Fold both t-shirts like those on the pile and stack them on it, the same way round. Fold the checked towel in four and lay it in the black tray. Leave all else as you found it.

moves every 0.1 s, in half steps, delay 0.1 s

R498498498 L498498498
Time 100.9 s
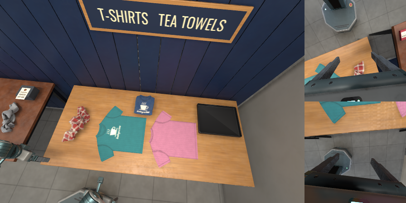C562 R441749224500600500595500469128e502694166 L331742276500600500405500532128e248689278

B501499500
B502495501
B504489502
B506483503
B508478503
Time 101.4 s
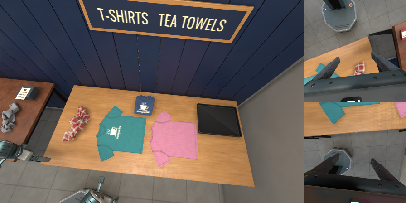C562 R445748225500600500595500469128e506694167 L334742277500600500405500531128e251689278

B510473504
B512467505
B514462506
B516458506
B518454507
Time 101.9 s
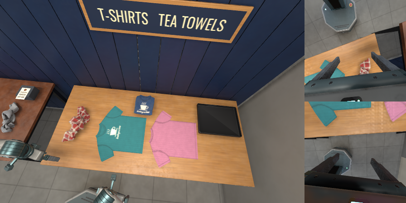C562 R462749228500600500596500471128e524694171 L350742277500600500404500529128e267689277

B520449508
B521445509
B522441509
B523438509
B524435510
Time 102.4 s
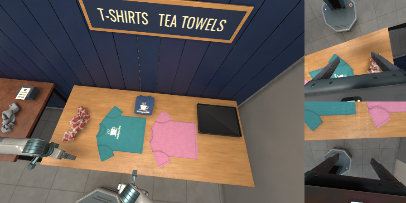C562 R486749232500600500596500474128e547694177 L374742279500600500404500527128e287689276

B526433510
B527430511
B527429511
B527427511
B528427511
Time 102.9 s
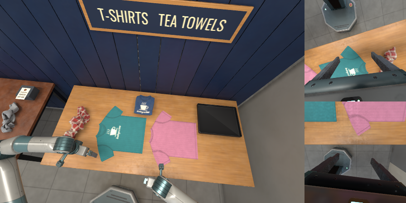C562 R521749240500600500597500477128e582694186 L406742282500600500403500523128e320689276

B528426512
B528426512
B528426511
B528427511
B528429511
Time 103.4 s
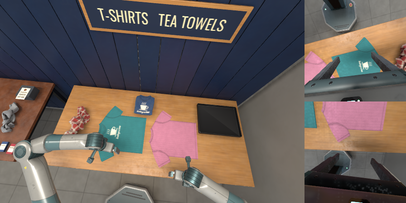C562 R557749249500600500598500481128e621694198 L441742287500600500402500519128e355689277

B527430511
B526432510
B524435510
B524438510
B522441509
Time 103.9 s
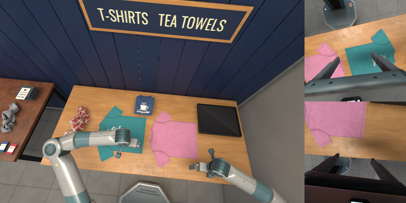C562 R593749261500600500599500485128e663694214 L476742293499600500401499515128e393689281

B521444509
B519448508
B518452507
B516457506
B515462506
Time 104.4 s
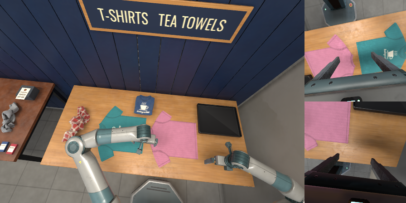C562 R618749269500600500599500488128e689694224 L500742298499600500401499513128e417689283

B513467506
B511472505
B508477503
B506483502
B504488502
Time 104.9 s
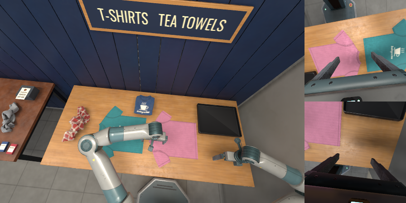C562 R631749274500600500599500490128e702694230 L512742301499600500401499511128e430689285

hold
hold
hold
hold
hold
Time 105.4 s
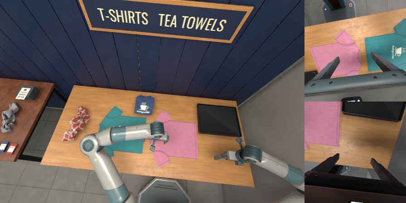C562 R631749274500600500599500490128e703694230 L513742302500600500401500511128e431689285

R498500504500502500491 L502500504500498500491
R484502533500514500500 L510504531500486500500
R468504568500526500483 L520510563500472500491
R456508597500538500500 L529516588500460500500
R452512607500542500492e445488588 L534522600500456500491
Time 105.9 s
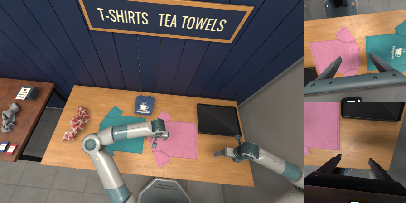C562 R629749280500600500598500482111e701693234 L515743307500600500400500502112e433689287

R454516605502544500500e441486584 L534522598502456500500
R456516599502544500492 L534522594502456500492
R458518595502544500500 L532524590502456500500
R460520595502544500491 L529528588502454500492e556510529
R462524593502544500500 L529530588502454500500e556510527
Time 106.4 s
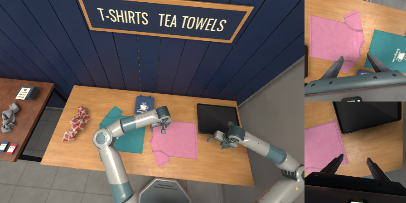C562 R619753303500600499587500450086e688691254 L522748329500600499405499468087e446692295

R463524588502544500492 L527532584504454500492
R467526580502544500500 L527532579504454500500
R469526576502544500492 L525532575504456500491
R472526572502544500500 L524534571502456500500
R474528568502544500495 L522534569502456500495
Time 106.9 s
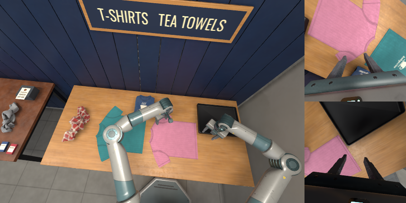C562 R612759320500600499567499426070e677693265 L528755345500600499420499440070e457694299

R476530564502542500500 L522538565502456500500
R478532559502542500494 L520540561502458500495
R479536555502542500500 L520542557502458500500
R481538553502542500495e456516535 L518544557502458500494
R481540553502540500500 L519546555502458500500
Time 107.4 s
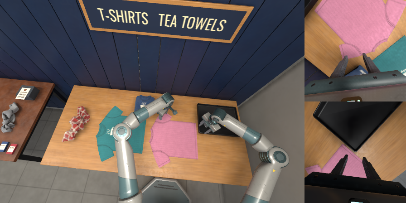C562 R608766333500600499542499409054e668696273 L532764358500600499442499419054e467699303

R483544549502540498495 L517550553502458500495
R483548547502540500500 L515554549502460500500
R485550543502542500495 L515556547502460500495
R486552541502542500500 L513556543502460500500
R488554537502542500494 L512558539502458500494
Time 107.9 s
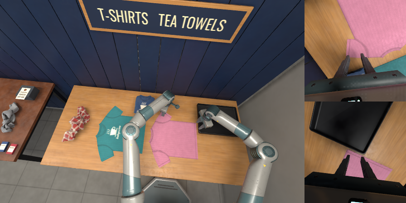C562 R605776343500600499514499401044e660701279 L535775369500600499467499406044e478706306

R490558533502540498500 L512560537502458500500
R492556529502538500500 L510560533502460500500
R495540518502528500500 L507542522502472500500
R499520510 L503524510
hold
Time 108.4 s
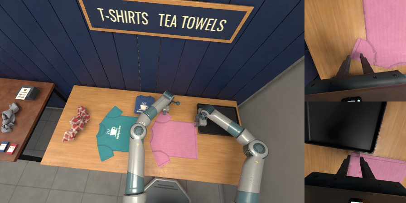C562 R603786349500600500491500400038e656706282 L538786375500600499490499400038e486713306

R498498498
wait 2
L500498498
hold
R498496496
hold
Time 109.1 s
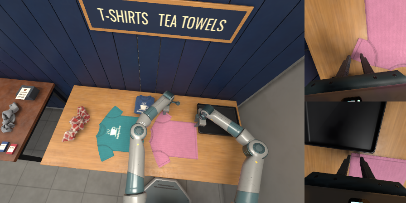C562 R603786349500600500491500400038e656706282 L538786375500600500491500400038e486713306

hold
hold
R500504498 L498504496
R498510498 L496512496
R498518498 L496518496
R496520498 L494520498
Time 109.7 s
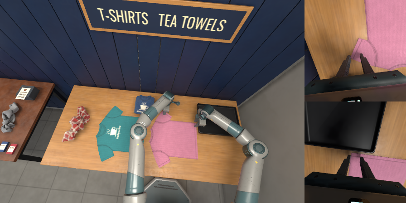C562 R603786348500600500491500400038e656707282 L537786375500600500491500400038e486713307

R498520496 L496520498
R498520496 L494520498
R498520496 L496520496
R498520496 L496518496
L496514496
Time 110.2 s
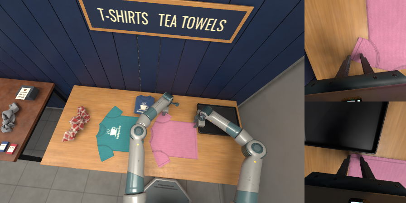C562 R603791348500600500491500400038e656710282 L536791375500600500491500400038e486716307

R498506498
hold
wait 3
L500498496
L498498494
hold
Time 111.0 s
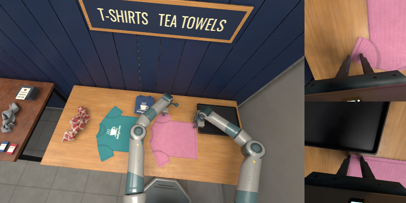C562 R602793348500600500491500400038e655710282 L536793375500600500491500400038e485717307

hold
L500498496
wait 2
R498502498 L500500498
R498504498 L500504498
hold
R500504498
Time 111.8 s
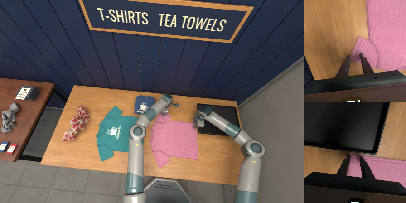C562 R602793348500600500491500400038e655710283 L536793375500600500491500400038e485717307

hold
hold
R500504498500500500495 L500502496500500500495
hold
R500502498 L500502496500500500490
hold
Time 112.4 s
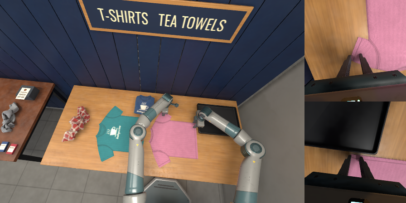C562 R602793348500600500491500400033e655710283 L536793375500600500491500400025e485717307

R500502498500500500495 L498502496500500500505
R500502496
R500502494502500500496 L498502494500500500495
L498502492
R500502492502500500496 L498500492500500500496
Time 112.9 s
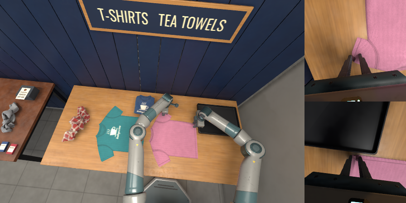C562 R602793348500600500491500400024e656710282 L536793375500600500491500400025e484717307

R500502492 L497500490
R499502490500500500495 L497500490500500500495
R499502490 L499500490
R499502490500500500496 L497500490500500500496
R499502490 L497500490
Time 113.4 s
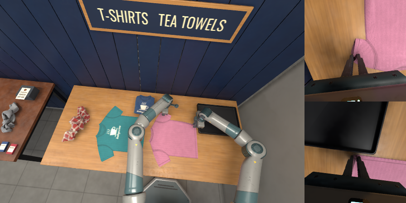C562 R602793347500600500491500400012e657710282 L536793373500600500491500400012e483717306

R499502488500500500494 L497502488500500500494
R499502486500500500494 L497500488500500500494
R499502488 L497500488
hold
hold
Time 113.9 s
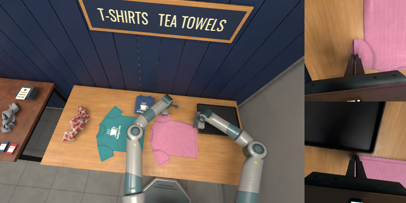C562 R602793345500600500491500400005e658710281 L536793372500600500491500400005e481716306

R500502496500500498490
hold
hold
hold
R500494496504500500500 L500486496506500500500
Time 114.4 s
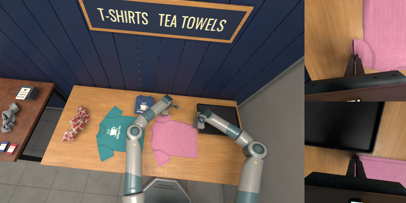C562 R602793345500600501491501400004e658710281 L536793371500600500491500400005e480716306

R500488496510500499500 L500472496510500499500
R500482496514500499500 L498458492514500499500e466468494
R500478494516500499500 L497448486516500499500
R500476494516500499500 L497444476516500499500
R500476492516500499500 L496444470516500497500
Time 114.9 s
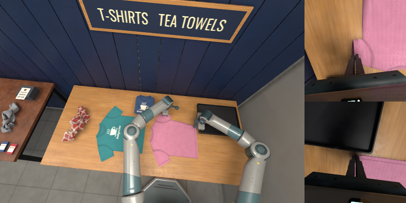C562 R602790344501600508491508401004e661707279 L536787370500600508491508401005e473710305

R499474490516500499500e517476487 L496442460516500497500
R497474486518500499500e517478487 L495442450516500497500
R497474482518500497500 L494444438516500499500
R497476480518500499500 L492446428516500499500
R499478480516500499500 L493454420516500499500
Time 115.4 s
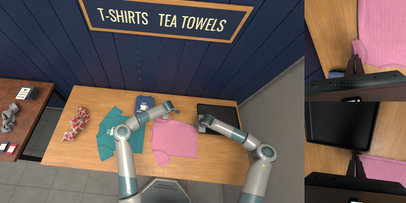C562 R602786343502598519491519402004e665703276 L535777363502598519491519402005e463703303

R499482478516500499500 L491462412516500499500
R499484478516500499500 L490474406514500499500
R497488476516500497500 L490482404514500499500
R499494476516500497500 L490494404514500497500e461488482
R499498476516500497500 L490504406516500497500e467490484
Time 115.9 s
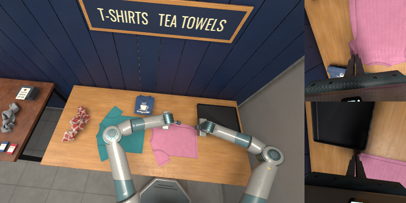C562 R601782339503595530491530405004e670701273 L533770346502595530491530405005e451697298

R499502478516500499500 L491518410516500497500
R497504478516500499500 L493526416516500499500
R497508480516500499500 L493534426514500499500
R499512484516500499500 L494540436514500499500
R499516486518500499500 L495548446514500499500
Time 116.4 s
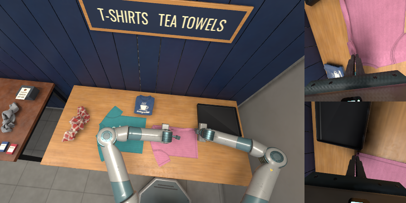C562 R601783334504591541492542409004e673702270 L531774327504591542492542410005e445698296

R499516488518500499500 L495550456516500499500
R499516490518500497500 L498548466516500499500
R500514492518500497500e500516502 L499548476516500499500
R500516496516500499500 L499544484516500499500
R498514496516500499500 L499538490516500499500
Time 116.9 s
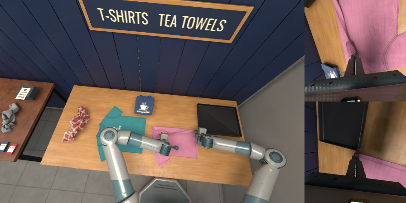C562 R601787332505585552492552415004e674705270 L531784320505585552492552415005e447707298

L500526494
R500502498508500500500 L500512496
hold
R500498498
hold
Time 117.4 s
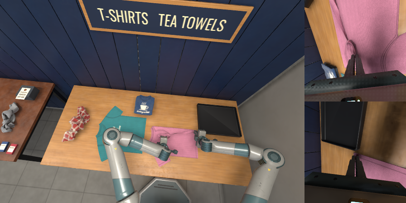C562 R601788332505582557492557418004e675707270 L531788319505582557492557418005e448710298

hold
R498498498500500500511 L500498498500500500511
R500496496500500500526 L500498496502500500526
R500496494 L500498492
R499496490498500500503 L499498490500500500500
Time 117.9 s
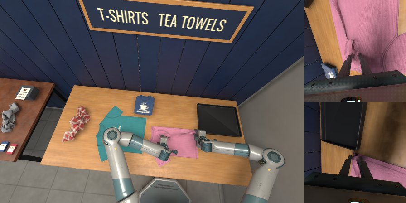C562 R601788332505582557492557418030e675707270 L531788319505582557492557418031e448710298

R499498486490500501500 L499498486490500501500e494490498
R499498482482500501503 L499498482480500501505e496478496
R497500478474500502500 L497498478474500502500
R494500472470500504500 L496500472470500502503
R494500466468500504500 L496500468468500502500
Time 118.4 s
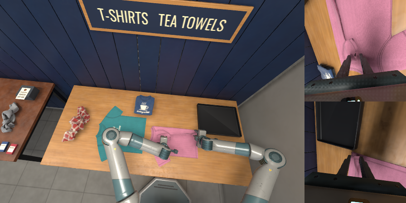C562 R601788329505587549492549413036e675706270 L530788316504587549492549413039e447708298

R496502462470500504500 L498500466470500502500
R496500470478500501500 L498500474478500501500
R497500482488500501503
R498498492
hold
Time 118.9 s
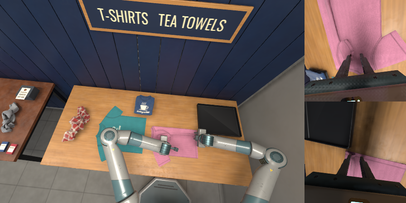C562 R600789324503594534491534406039e674703270 L530789311503594534491534406039e446706297

hold
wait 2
R501500490486500501500 L498502492486500503500
R499502482472500502500 L497506484472500504500
R499502476460500504500e481492513 L499506476460500504500
R496502470456500505500 L498504468456500503500
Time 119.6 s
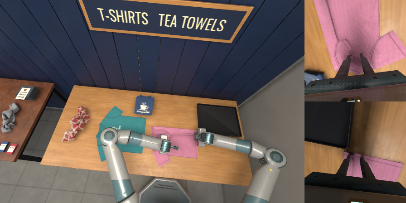C562 R600789322502597523491523403039e673703271 L530789309502597523491523403039e446706297

R496500466464500504500 L498502462464500502500
R496500462476500503500 L497500458476500501500
R495500458486500501500 L497500452484500501500e498502500
R495498456490500501500 L495500446488500501500e502500500
R495498452490500501500 L494500442490500501500e502500500
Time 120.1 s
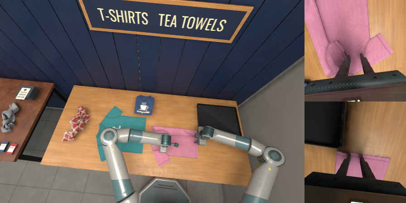C562 R599790315501600506491506401039e671702272 L529790302500600505491506401039e446706297

R495498450490500501500 L494498438490500501500
R494496442 L494494434
R494490434 L492490428
R493484426498500500500 L491484424
R491478422 L491480420
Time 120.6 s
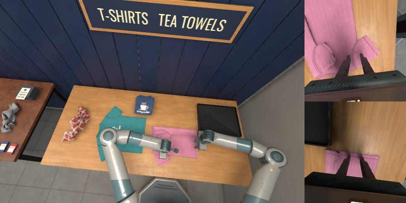C562 R598789303500600501491501400039e674701270 L528789288500600501491501400039e445705297

R491480424 L493480424e510486501
R494482430 L494484432e512486501
R494490440e507490492 L494490442e512488501
R495496450e506492494 L495496452
R495500458 L496500462
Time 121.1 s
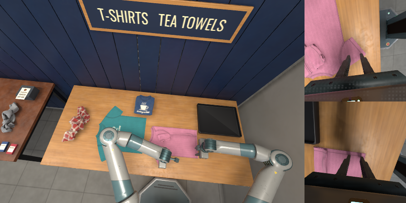C562 R597786291500600501491501400039e676699267 L527786276500600501491501400039e446703297

R496504466 L496504470
R499504478 L499504480
hold
R500500494
hold
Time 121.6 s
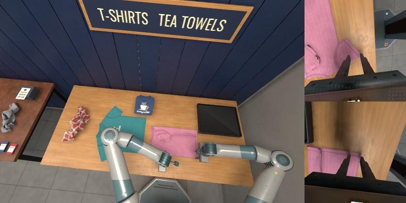C562 R597787286500600500491500400039e677699267 L526787271500600500491500400039e448703298

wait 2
R500510496500500500497 L498510496500500500497
R500520494500500500495 L498520494500500500496
R502526492 L496526492
R502524492 L496526494
R502520492 L498522494
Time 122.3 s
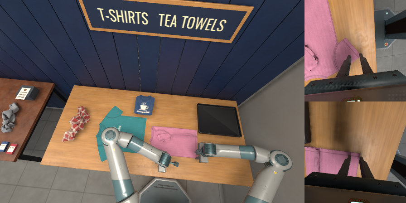C562 R597789285500600500491500400034e677701267 L526790271500600500491500400035e448706298

R502516494 L498516496
R500512496 L500510496
R500508498 L500508498500500500497
hold
R500502498500500500497
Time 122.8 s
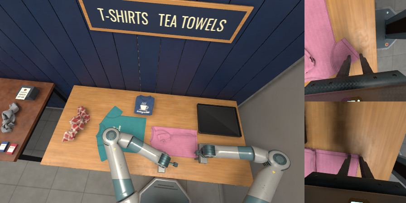C562 R597793284500600500491500400034e677703268 L526793270500600500491500400032e448709298

hold
hold
hold
hold
R500502498498500500496 L498502498500500500495
hold
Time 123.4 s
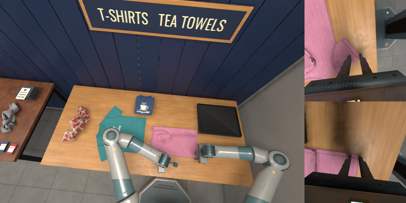C562 R597793284500600501491501400028e677703268 L526793270500600500491500400032e448709298

hold
hold
R500502498500500500496 L500502500500500502496
R500502500
R500502502500500500496 L500502502500500502496
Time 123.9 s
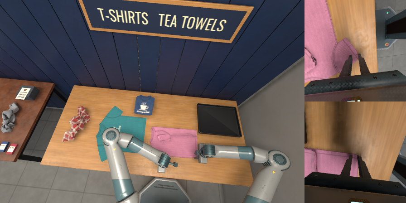C562 R597793285500600501491501400023e677703268 L526793270500600500491500400023e448709298

R500502504 L500502504
R500502504498500500497 L500502506500500500496
R500502506 L500502508
R500502506500500500495 L500502508500500500496
R500502508 L500502508
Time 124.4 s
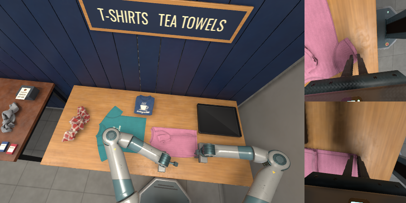C562 R597793286500600500491500400012e677703268 L526793271500600500491500400013e448709298

R500502508500500500494 L500502508500500500494
R501502510500500500494 L499502510500500500494
R501502510 L499502510
hold
L500502504500498500495
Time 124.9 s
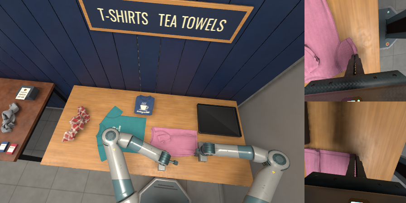C562 R597793287500600500491500400005e677703268 L526793273500600500490500400003e447709298

R500502500500500500490 L500502500
hold
hold
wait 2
R500494500494500500500 L500488500496500500500
R500488500490500501500 L500472502490500501500
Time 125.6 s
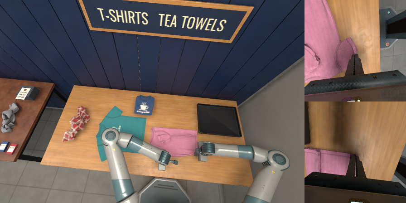C562 R597793288500600500491500400004e677703268 L526793273500600500491500400002e447709298

R500482502486500501500 L500456506486500501500e487466491
R500478502484500501500e492488504 L501448510484500501500
R500476504484500501500 L501442516484500501500
R500474506482500501500 L503440524482500501500
R501476510482500501500 L504440536482500501500
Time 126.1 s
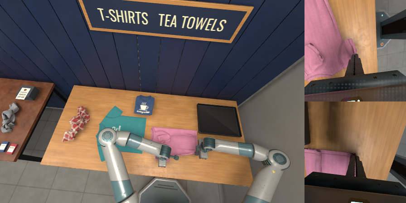C562 R597789288499599489491489401004e675701268 L526783276499599489491489401002e444702296

R501476512484500501500 L505440546482500501500
R501476516484500503500 L506442558484500501500
R501476518484500503500 L506444566484502503500
R501478522484500501500 L507452574484502503500
R501482524484500501500 L509460582484500501500
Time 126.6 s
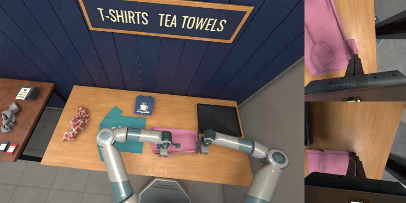C562 R597785292498598478491478403004e674701270 L527773286498598478491478403002e444699295

R501486524484500501500 L509470588484500501500e531502514
R503488524484500501500 L508482592484500501500e539506518
R503492524484500501500 L508494592486500503500
R503496524484500501500 L507506588486500503500
R501502524484500503500 L507516584486500503500
